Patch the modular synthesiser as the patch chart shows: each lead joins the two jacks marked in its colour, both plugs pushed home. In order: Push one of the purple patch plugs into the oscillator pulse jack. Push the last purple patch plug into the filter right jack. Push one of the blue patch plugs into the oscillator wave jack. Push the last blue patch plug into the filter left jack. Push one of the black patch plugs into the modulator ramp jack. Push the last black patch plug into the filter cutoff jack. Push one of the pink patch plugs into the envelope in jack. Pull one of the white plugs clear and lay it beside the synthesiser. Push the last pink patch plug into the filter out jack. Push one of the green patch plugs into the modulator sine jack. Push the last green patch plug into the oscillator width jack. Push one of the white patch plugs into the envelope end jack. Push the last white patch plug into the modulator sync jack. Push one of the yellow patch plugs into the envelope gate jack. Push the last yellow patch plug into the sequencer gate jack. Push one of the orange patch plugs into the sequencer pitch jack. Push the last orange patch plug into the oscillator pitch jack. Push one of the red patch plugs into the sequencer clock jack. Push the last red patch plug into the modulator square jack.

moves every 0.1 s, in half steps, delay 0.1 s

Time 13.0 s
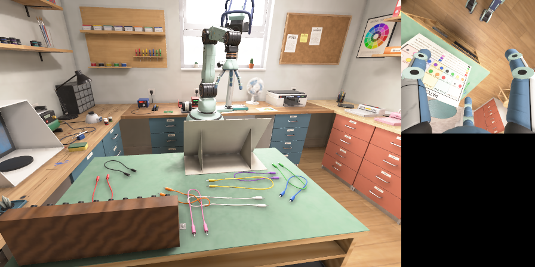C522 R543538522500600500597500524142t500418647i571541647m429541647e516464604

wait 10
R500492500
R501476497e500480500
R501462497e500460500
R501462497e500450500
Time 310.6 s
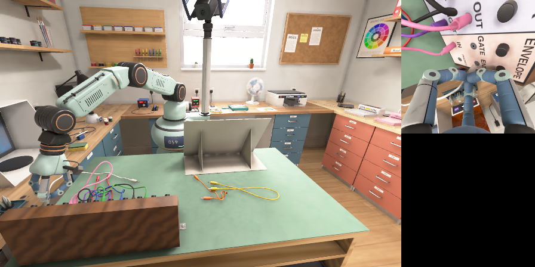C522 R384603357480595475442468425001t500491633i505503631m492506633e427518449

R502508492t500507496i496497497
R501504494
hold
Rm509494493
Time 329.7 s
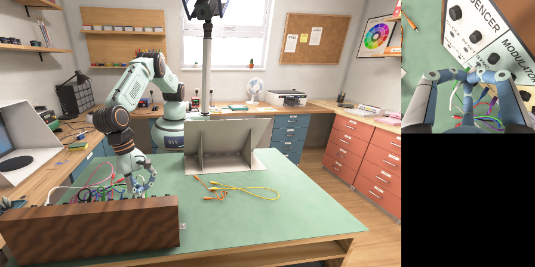C522 R456603367525597497412522458002t500491633i505503630m490506633e449508448

R501490512t500506496i497498498m508494495
Rt500505496i498498498m507495495
hold
hold
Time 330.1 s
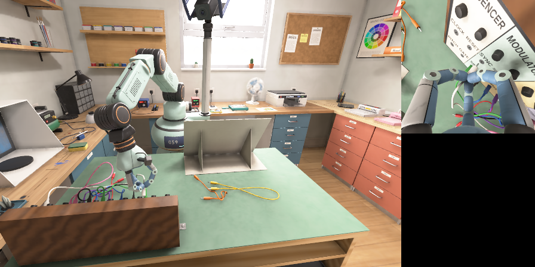C522 R456602369525597496412522458002t500491633i505504631m491507633e449505450

R501500497
R502494492
R501490487
R500492490
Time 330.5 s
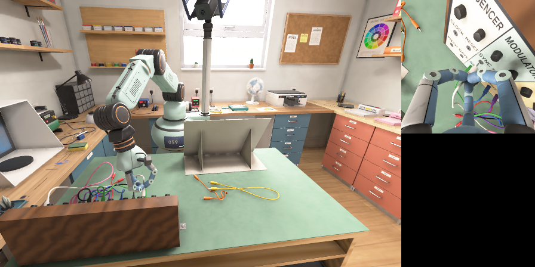C522 R456601368525597496412522458002t500491633i505504630m491507633e449506449

hold
hold
hold
R498508501
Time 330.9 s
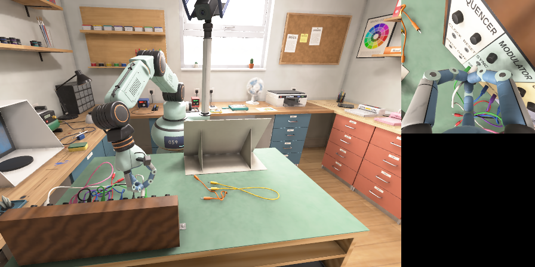C522 R456600367525597497412522458002t500491633i505504630m491507633e449507449

R497516502
R497514502
R497510502
R497508502
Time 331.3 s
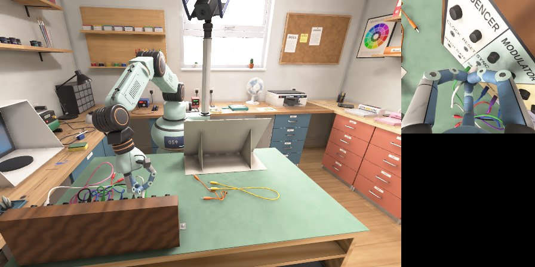C522 R455602367525597497412522458002t500491633i505504630m491507633e449507448

R498506501
R504506495
R506506491
R505506489
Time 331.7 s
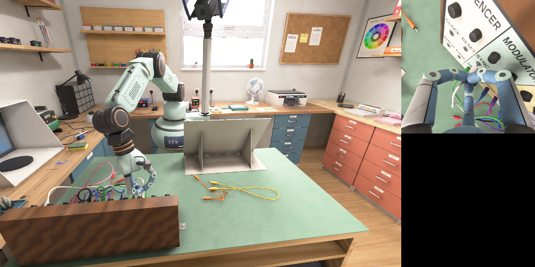C522 R455604367526597497412522458002t500491633i505504630m491507633e449508448

R505508489t500506496i497497498m508494494
Ri496497498
Rt500507496m509494494
hold
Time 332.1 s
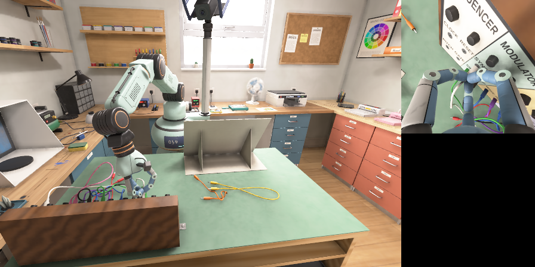C522 R456604366525597497412522458002t500491633i505503630m491506633e449510447

Ri496497497
R501506494t500509494i494496495m511492491
Rt500514489i487492488m518488483
R502508492t500519484i482489481m524485476
R503512491i481489481m524485475
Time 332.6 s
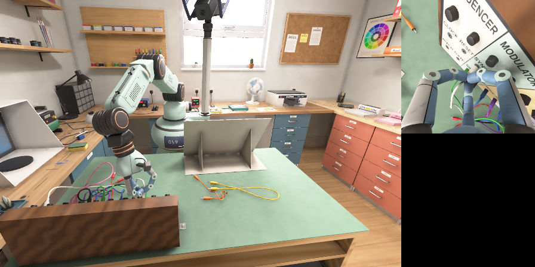C522 R456604366525597497412522458001t500491633i505503630m491506633e449510447

R504514488t500520484
R504514488
hold
hold
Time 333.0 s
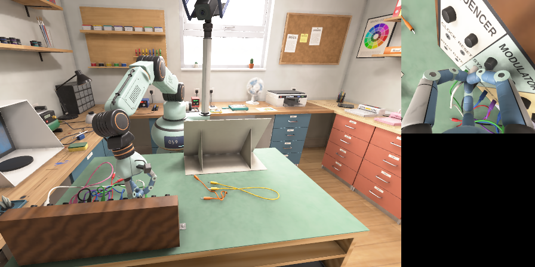C522 R456605365525597497412522458001t500491633i504503629m491506633e449512446

R502504496t500518485i484490484m523486477
R501502502t500509492i493495493m513491488
R501500502t500494498i508504501m497500497
Rt500489500i513507503m492503499
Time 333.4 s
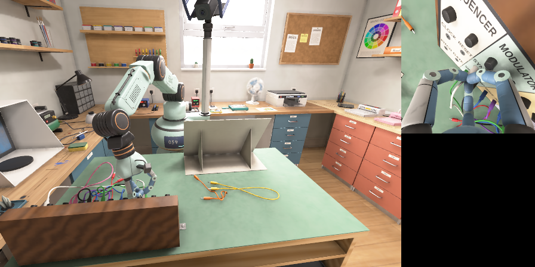C522 R456605365525597497412522458001t500491633i504503629m491507633e449511447

Rt500488501i514507504m490504500
Rt500492501i509505503
Rt500498500m497502501
Ri505502502
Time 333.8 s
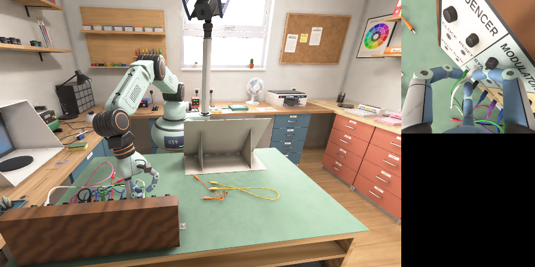C522 R456605366525597497412522458022t500480633i515509632m483510632e449511447

hold
Ri505502502
hold
Ri506502502
R499498498
R496480498498496501500
R491458497493488505500i506502502
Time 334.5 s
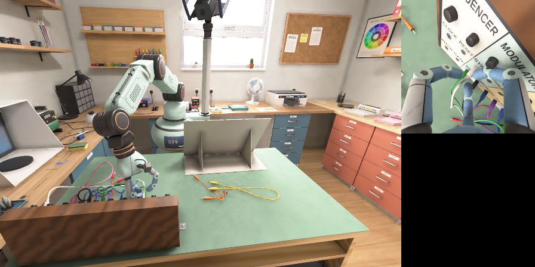C522 R456605366525597496412522458024t500480633i516510632m482510633e449510447

R488438504487462509500
R494434512485434513500i500499500
R516448523489420515500i497499499
R537470533493414515500i496499499
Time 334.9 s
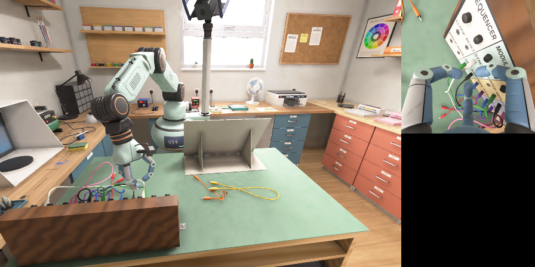C522 R454593366521598494426512434028t500480633i522511634m482510633e450503451

R551490535496414512500
R557504536501414512500
R557512536504414509500t500504498i494497497m506496497
R558514535506414508500t500502500i498499500m502499500
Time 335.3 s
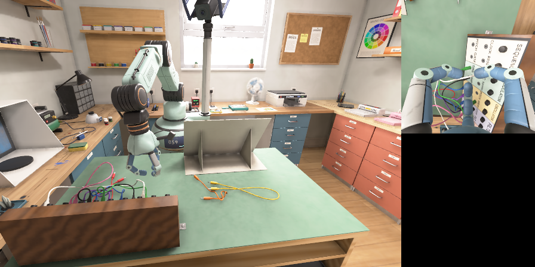C522 R463590374512599502481504402025t500480633i518510633m482510633e457497454

R558516535506412505500t500505497i492496495m507496495
R557516533506412505500t500499501i501500501m499500501
R556516534508414504500t500499501
R554516533509416503500m497502503
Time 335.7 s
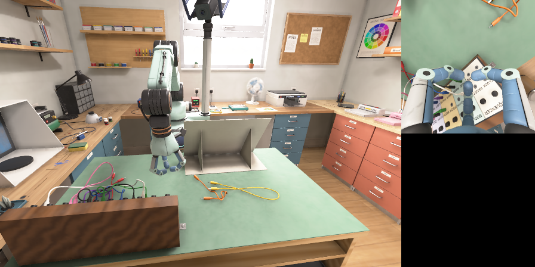C522 R476593382503599511545509411014t500484631i512507630m487507630e466497454

R556518532511414502500
R557520533513414501500
R557518533514414500500
R554518533514414500500
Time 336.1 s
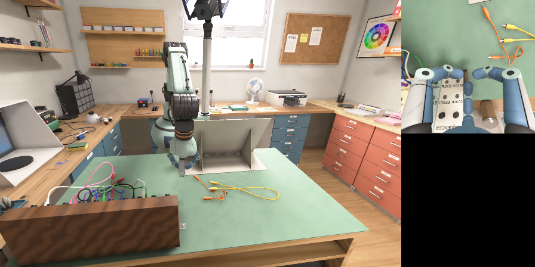C522 R488597389491598517589515458020t500482632i516509632m485509633e475498455

R554518533516414501500
R556518534517416500500
R557518533520414501500
R557518533520414501500
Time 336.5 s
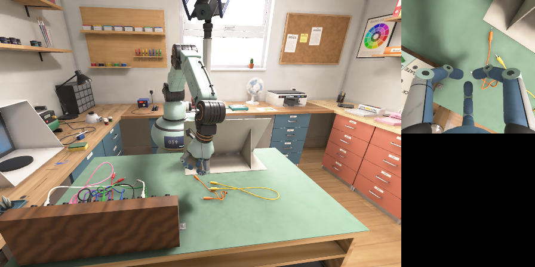C522 R499601397479596519596517522020t500482632i516509632m485509633e485500456

R554518533522416500500
R553520534524416500500
R553522534526418502500
R554524536527418503500
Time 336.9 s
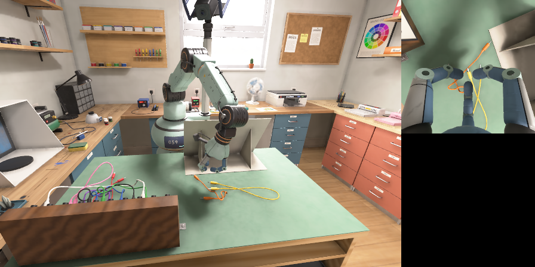C522 R511605404466592517563508577020t500482632i516509632m485509633e495503458

R551528535528418505500
R547534533531420506500
R539542531532422507500
R528546527533432509500
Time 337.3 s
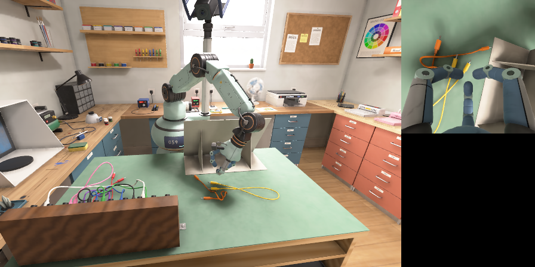C522 R521611411453588512506490599020t500482632i516509632m485509633e506509461

R511546519522458507500
R497542509511486505500
R493526505
hold
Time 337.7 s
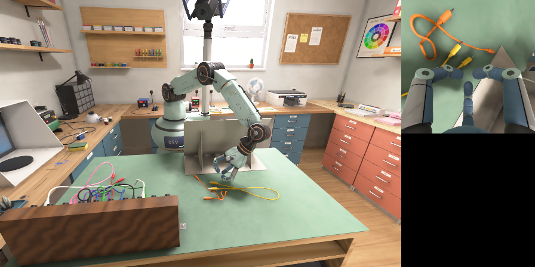C522 R524620416445583510475472593020t500482632i516509632m485509633e512517462

hold
hold
R488512496
R477524494500502500500
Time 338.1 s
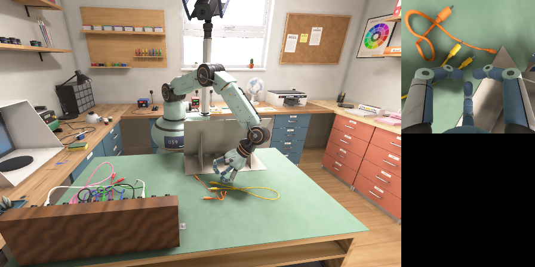C522 R524622416445583510475472593020t500482632i516509632m485509633e512518462

R475528495
R482526498
R489522498
R494520499
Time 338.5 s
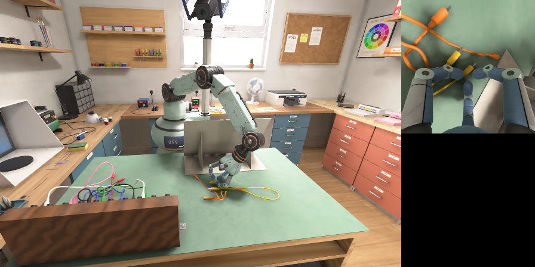C522 R519627415445583511476472593020t500482632i516509632m485509633e511520459

R500520500
R500518500
R498516501
R497514502
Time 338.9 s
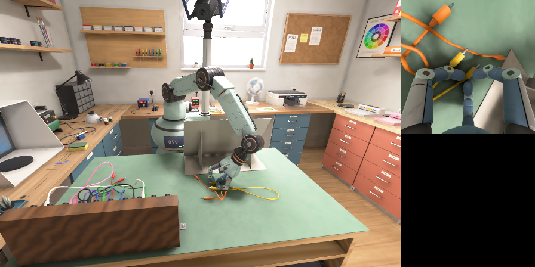C522 R519630414445583510476473593018t500485630i516509632m485509633e511522459

Rt500496503
Rt500496504
Rt500502504i496498500m504497500
R495510503t500503503
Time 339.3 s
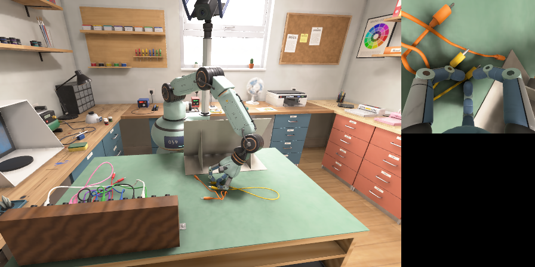C522 R519630414446583509476474593018t500485631i516509632m485509633e511522459

R495506503t500504502i496498500m505497500
Rt500504501i496498500m505497500
Rt500504501i496498500m505497500
Rt500499500i496498500m500500499
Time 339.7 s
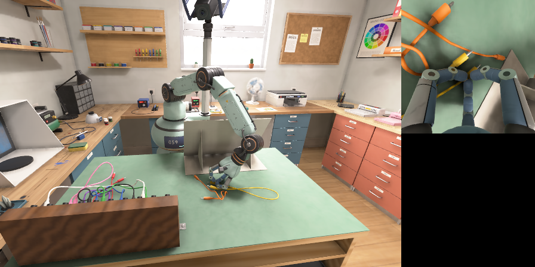C522 R519630415445583510476473593008t500490633i511506633m489507634e511522459

Ri496498500
Rt500500499i499500500m502498498
Rt500503499i498499498m506496497
Rt500505498i496498497m508495496
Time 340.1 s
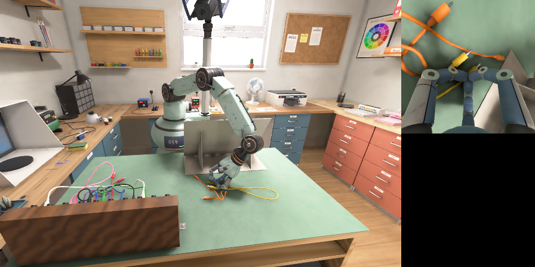C522 R519630415445583510476473593006t500490632i509505632m489507634e511522459

Rm508495495
Ri496497497m508494494
Rt500505497
R498502501t500502498i499499499m506495495
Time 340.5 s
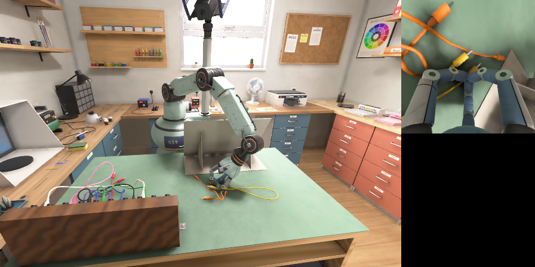C522 R519630414445583510476472593003t500491632i506504630m490507634e511522459

R498500501t500496499i505503501m499498497
Rt500492500i509505502m495501498
Rt500491501i510506503m493502499
R500500500t500492502
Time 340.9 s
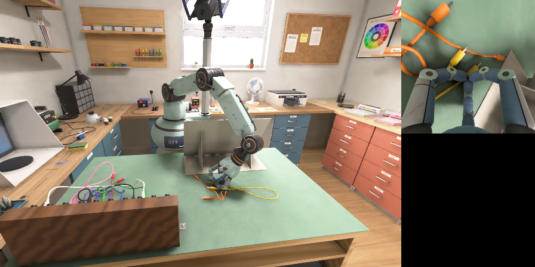C522 R519630415445583510476472593011t500487631i511506631m488507632e511522459

Rt500494502i503502501
Rt500495502
hold
hold
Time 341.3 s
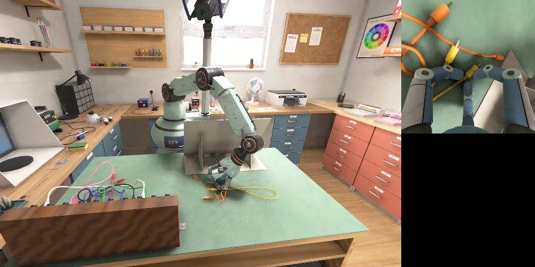C522 R519630415445583510476472593021t500482632i516509633m484509632e511522459

R502492499502500499500
R504478499501498497500
R509468503500494493500t500500501
R515466507498490487500t500502499
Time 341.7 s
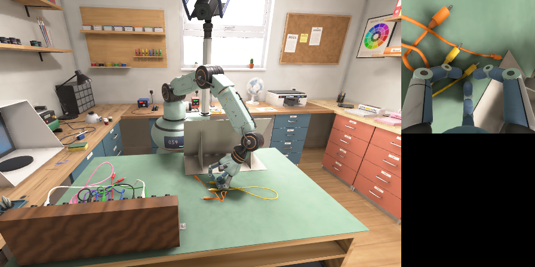C522 R519627415446584510474473593023t500479633i516509633m484509632e511520459

R516472506498490487500t500503499
R512478504499492491500
R507488503499494496500
R503496501501498497500
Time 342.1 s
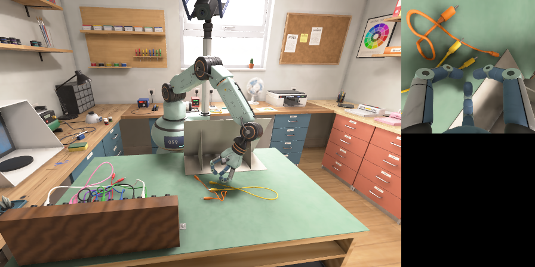C522 R522622416453588505466476591021t500482633i516509633m484509632e509511463

hold
hold
R497502499t500501500i499499500m501500500
R489512498t500502499i497498499m502499499
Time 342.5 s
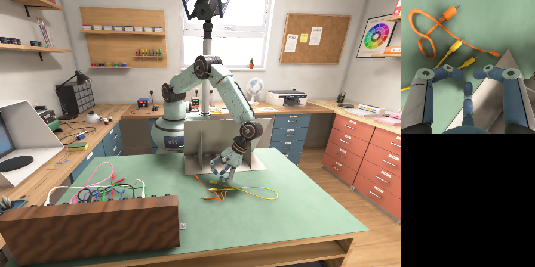C522 R523621416453588505465476591021t500482633i516509633m484509632e509510463

R478524496t500505497i492496495m507496496
R476528497t500502499i497498498m503498498
R482526498t500506497i492495495m508495495
R489524498t500500501i500500501m501500501
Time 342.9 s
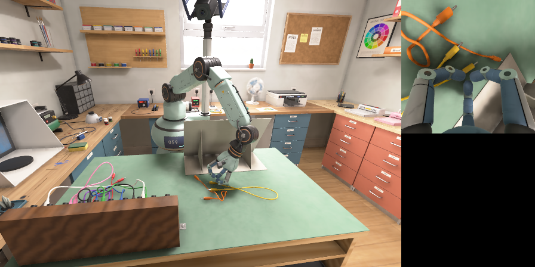C522 R518626415453588505465476591011t500486631i511506630m489507630e508512461

R494522499t500498502i504502503m497502503
R498520501
R500518500
R500512500
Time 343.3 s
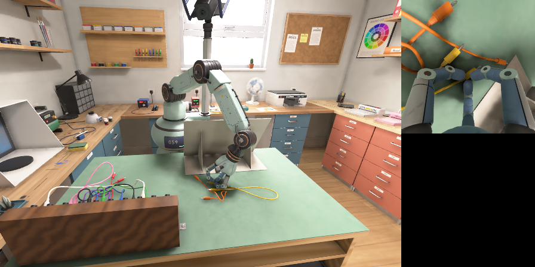C522 R517631415453588505466476591014t500485632i513507632m487508632e508514460

R500506500
Ri500500502
hold
Rt500504501i497498502m504498501
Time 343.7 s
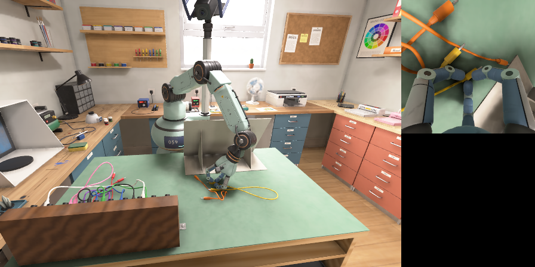C522 R518631415453588505466477591015t500485632i514508631m487508632e508515460

hold
Rt500505500i497498501m504497500
Rt500500499i496498501
Rt500500499m500499499
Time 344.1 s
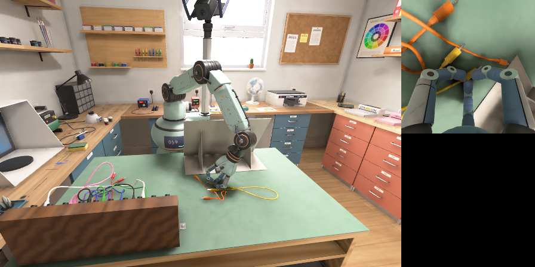C522 R518631415453588505466477591011t500488633i513508632m489507634e508515460

hold
Rt500502499i498499499m504498497
Rt500504498i496497498m506497496
Ri496497497m507496496
Rt500505497i495497497
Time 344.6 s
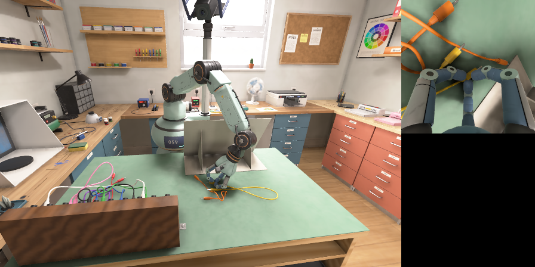C522 R518631415453588505466476591010t500488633i513507631m490507633e508515460

Ri495497498m507495495
Rt500506497
Rt500506496i496498500m508494494
Rm509493494
Rt500507495i497498500m509492493
R498502501
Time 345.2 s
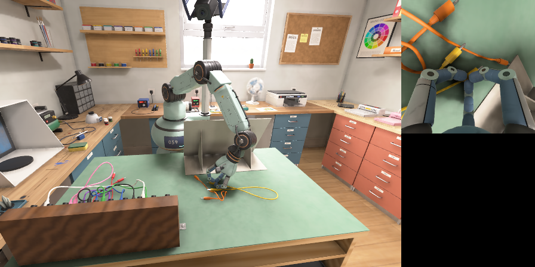C522 R518631415453588505465477591007t500488633i509505629m490507633e508515460

R498488501497504499500m509492492
R500468500493510497500t500507495i499499502m509492492
R505440497484526494500t500505497i498499499m507496495
R511420495474542491500t500504498i500500501m505496497
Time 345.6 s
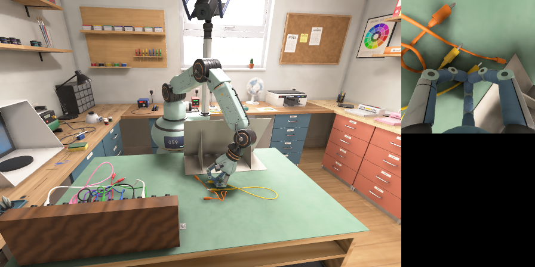C522 R518628415455589504468479593003t500490632i507504629m492505632e507512461

R519406492468558488500
R522400490465570485500
R525400487465574481500t500504498i499500500
R529400485465576478500t500505497i498499500m506495495
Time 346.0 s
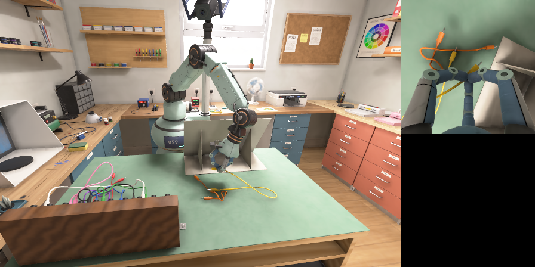C522 R522609413464593500508503600002t500490632i507504629m492506633e502497467

R530400487468576478500i498499499m507495495
R532402487471576476500
R531402486473576475500t500505497
R530402487475576471500
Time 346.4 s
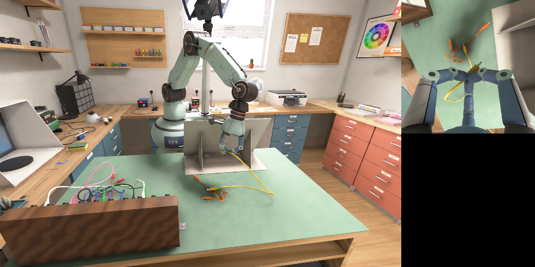C522 R529587410479597492562520576002t500491632i507504629m493506633e496484475

R529402485478574469500
R526400485480576468500
R523400484483576465500
R520400486487576463500
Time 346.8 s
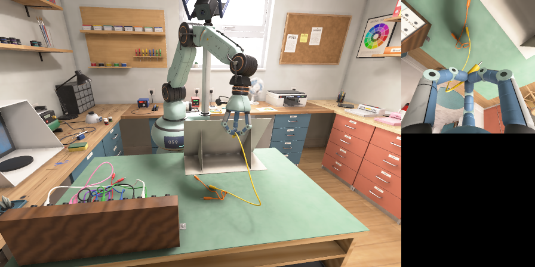C522 R535565407494598483596510526002t500491633i507504629m493506633e489475483

R515400487488576462500
R515400487491574460500
R511400488495572457500
R507400485496572456500
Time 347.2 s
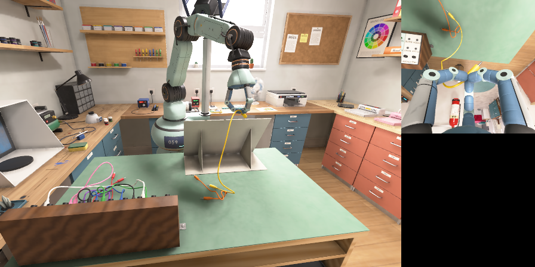C522 R539543403510596472594482470002t500491633i507504629m493506633e483469490

R503398486498572455500
R498400487502572454500
R491400487505570451500
R486404487505568451500
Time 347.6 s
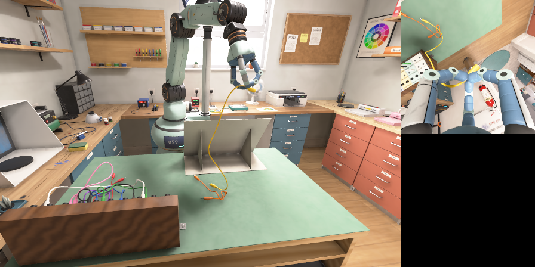C522 R540521400523590462554456428002t500491633i507504629m493506633e478464496

R476404487506568449500
R468410486510566447500
R456416486511564446500
R448426488510560452500
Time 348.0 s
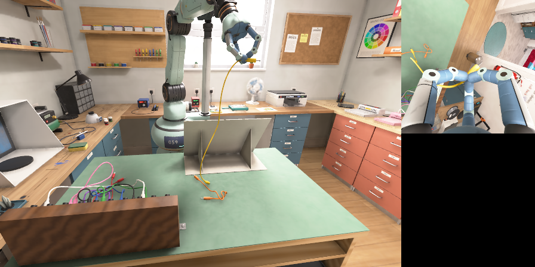C522 R536500397535580452493451413002t500491633i507504629m493506633e472461502

R439434489508550463500
R433444491506536477500
R424454492504526492500
R416460495507520503500i499499500m506494495
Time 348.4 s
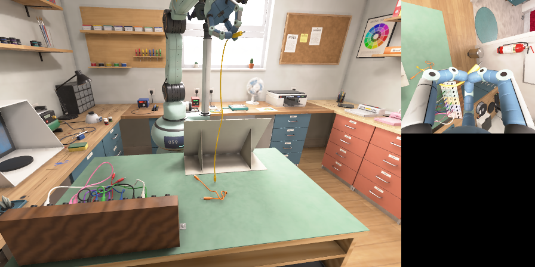C522 R523485395537574443449465421002t500491633i507504629m493506633e467459508

R406470497509516506500t500504498m505495496
R400480499510516508500t500504497m506495495
R396488504511518509500t500505497i498499500m507494495
R395496510513518508500i498499499m507494494
